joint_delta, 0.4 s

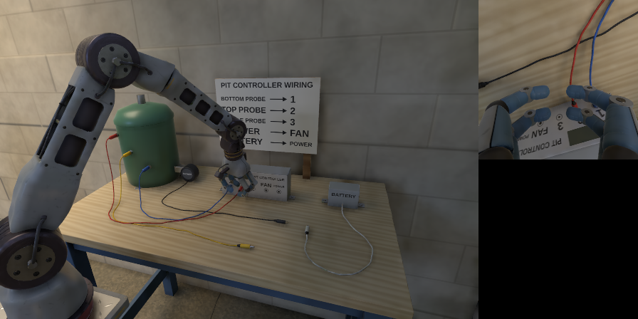R joints 31 29 102 12 39 -110, 827 -278 70, 22 2 -98, 33 94 9, 22, tips 19 -19 131, 18 19 131, -18 19 131, -18 -19 131. Torso joints 350. Base. Camera -8 -601 556, 87 33 -38, 33 -94 -6

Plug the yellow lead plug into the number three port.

R533385707394264828501t500500500i500499500m500500500r500500500 B500500500
